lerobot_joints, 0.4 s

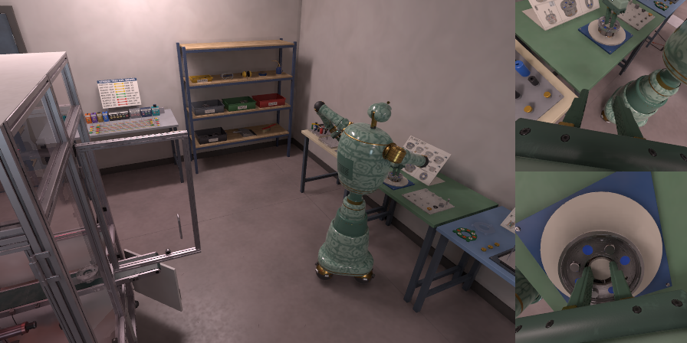R joints 72 2 -95 75 -138 94 -32, 432 40 910, 0 0 -100, 98 -19 0, 27. L joints 47 128 -93 115 -28 65 -144, 184 463 1078, 38 -66 -65, -86 -51 0, 40. Torso joints 420. Base. Camera -1528 -1557 2198, 35 80 -49, 92 -40 0
{"right_j1.pos": 72.3, "right_j2.pos": 2.3, "right_j3.pos": -95.3, "right_j4.pos": 74.7, "right_j5.pos": -137.8, "right_j6.pos": 94.5, "right_j7.pos": -31.9, "right_grip.pos": 24, "left_j1.pos": 46.9, "left_j2.pos": 127.9, "left_j3.pos": -93.0, "left_j4.pos": 114.7, "left_j5.pos": -28.3, "left_j6.pos": 64.6, "left_j7.pos": -143.8, "left_grip.pos": 36, "t1.pos": 419.7, "forward.pos": 0.0, "left.pos": 0.0, "turn_left.pos": 0.0}

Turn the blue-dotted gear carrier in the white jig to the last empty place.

{"right_j1.pos": 68.8, "right_j2.pos": 2.4, "right_j3.pos": -90.3, "right_j4.pos": 74.3, "right_j5.pos": -144.0, "right_j6.pos": 98.9, "right_j7.pos": -8.1, "right_grip.pos": 37, "left_j1.pos": 46.9, "left_j2.pos": 127.9, "left_j3.pos": -93.0, "left_j4.pos": 114.7, "left_j5.pos": -28.3, "left_j6.pos": 64.6, "left_j7.pos": -143.8, "left_grip.pos": 36, "t1.pos": 420.0, "forward.pos": 0.0, "left.pos": 0.0, "turn_left.pos": 0.0}
